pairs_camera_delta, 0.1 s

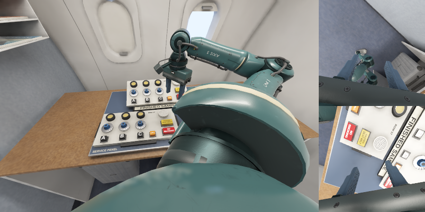R 67 -58 485, -1 74 67, -70 -48 53, 60. L -417 430 -63, 0 75 66, -54 -56 63, 60. Base. Head -57 42. Camera 474, 0 -75 -67

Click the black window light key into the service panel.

done
